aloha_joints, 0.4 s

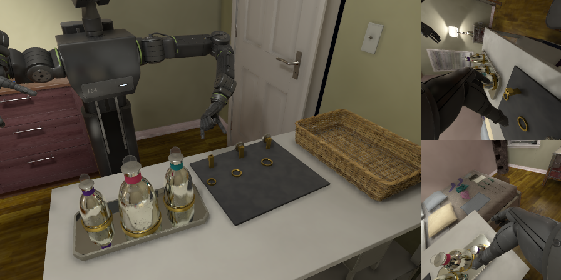R joints 152 80 -121 136 -99 80 -38, 443 -266 376, 55 57 -61, 44 -82 -37, 81, tips 13 -10 103, 18 89 104, 3 90 105, -11 90 102, -24 88 86. L joints 97 91 -115 121 117 -30 -100, 440 292 127, 62 -4 -78, 7 100 0, 55, tips 13 7 104, 13 -85 105, 5 -37 62, -9 -34 56, -18 -33 50. Torso joints 705. Base. Camera 1203 -150 673, -73 41 -55, 49 87 0
[1.698, 1.586, -2.016, 2.115, 2.037, -0.531, -1.751, 0.68, 0.013, 0.007, 0.104, 0.013, -0.085, 0.105, 0.005, -0.037, 0.062, -0.009, -0.034, 0.056, -0.018, -0.033, 0.050, 2.652, 1.403, -2.104, 2.379, -1.736, 1.395, -0.656, 1.00, 0.013, -0.010, 0.103, 0.018, 0.089, 0.104, 0.003, 0.090, 0.105, -0.011, 0.090, 0.102, -0.024, 0.088, 0.086, 0.705, 0.000, 0.000, 0.000]

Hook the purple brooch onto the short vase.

[1.797, 1.666, -2.173, 1.876, 2.355, -0.649, -2.203, 0.68, 0.013, 0.007, 0.105, 0.013, -0.085, 0.106, 0.005, -0.037, 0.062, -0.009, -0.034, 0.055, -0.018, -0.033, 0.050, 2.653, 1.400, -2.102, 2.376, -1.733, 1.397, -0.657, 1.00, 0.013, -0.010, 0.103, 0.018, 0.089, 0.104, 0.003, 0.090, 0.105, -0.011, 0.090, 0.102, -0.024, 0.088, 0.086, 0.704, 0.000, 0.000, 0.000]
